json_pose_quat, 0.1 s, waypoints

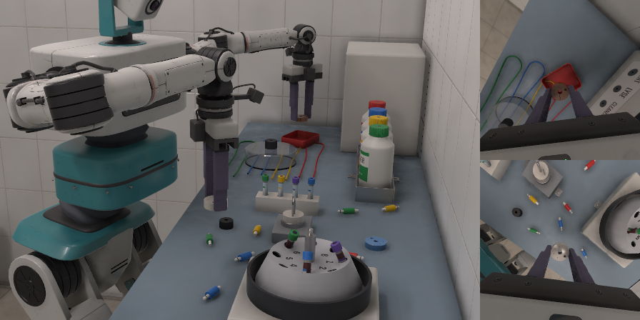R 360 -96 143, 0 0 -100, 76 -65 0, 45. L 146 775 96, 0 0 -100, 45 89 0, 45. Base. Camera 960 -1063 589, -47 83 -31, 87 49 1
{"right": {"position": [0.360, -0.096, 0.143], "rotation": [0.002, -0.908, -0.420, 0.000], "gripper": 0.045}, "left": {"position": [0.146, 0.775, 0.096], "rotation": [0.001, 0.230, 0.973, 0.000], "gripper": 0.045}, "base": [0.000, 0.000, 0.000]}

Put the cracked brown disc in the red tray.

{"right": {"position": [0.361, -0.096, 0.143], "gripper": 0.035}, "left": {"position": [0.144, 0.782, 0.080], "rotation": [0.001, 0.213, 0.977, 0.000], "gripper": 0.035}}
